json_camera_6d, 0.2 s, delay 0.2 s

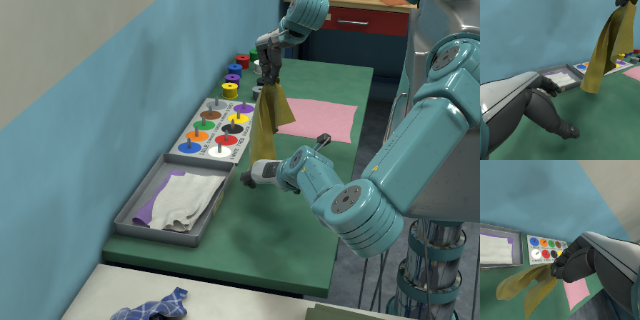R 66 -187 1601, -2 84 54, -54 -47 70, 0, tips 14 37 124, 21 43 123, 4 48 125. L 76 55 1537, 19 38 90, 94 21 -28, 83, tips 15 2 125, 22 -96 126, 4 -96 125. Base. Camera 917, 2 -87 -49
{"right": {"position": [0.066, -0.187, 1.601], "rotation": [-0.841, 0.280, -0.463, -0.541, -0.467, 0.699], "gripper": 0.000, "thumb": [0.014, 0.037, 0.124], "index": [0.021, 0.043, 0.123], "middle": [0.004, 0.048, 0.125]}, "left": {"position": [0.076, 0.055, 1.537], "rotation": [0.294, -0.901, 0.319, 0.937, 0.206, -0.283], "gripper": 0.083, "thumb": [0.015, 0.002, 0.125], "index": [0.022, -0.096, 0.126], "middle": [0.004, -0.096, 0.125]}, "base": [0.000, 0.000, 0.000]}

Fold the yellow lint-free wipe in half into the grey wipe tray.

{"right": {"position": [0.065, -0.191, 1.605], "rotation": [-0.900, 0.227, -0.372, -0.435, -0.495, 0.752], "gripper": 0.000, "thumb": [0.017, 0.059, 0.116], "index": [0.020, 0.033, 0.118], "middle": [0.005, 0.040, 0.121]}, "left": {"position": [0.070, 0.039, 1.556], "rotation": [0.219, -0.949, 0.226, 0.964, 0.174, -0.200], "gripper": 0.087, "thumb": [0.015, 0.004, 0.125], "index": [0.021, -0.098, 0.126], "middle": [0.004, -0.098, 0.125]}, "base": [0.000, 0.000, 0.000]}
